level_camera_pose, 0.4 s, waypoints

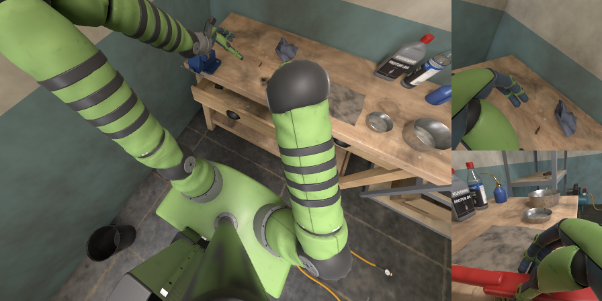R 433 626 521, 40 76 51, 88 -17 -43, 35, tips 15 20 147, 23 69 144, 6 70 144. L 42 434 636, 82 53 20, 27 -5 -96, 118, tips 15 27 141, 23 -110 144, 6 -110 144. Camera 688, 0 93 36, 100 0 0
R608656380540576551588483457035t500500500i500500500m500500500 L511609409582553520527495404118t500500500i500500500m500500500

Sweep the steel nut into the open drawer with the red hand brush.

R585657387525576560597483481020t503530498i498479493m499486494
